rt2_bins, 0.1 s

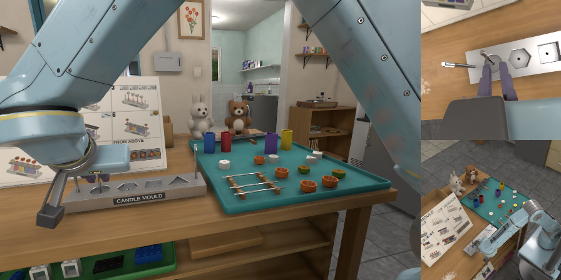R 387 456 63, 69 -1 -72, -1 -100 0, 14. Base. Camera -26 321 232, 94 -23 -25, -24 -97 -1

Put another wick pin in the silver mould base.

0 123 115 133 130 142 113 205 128 128 128
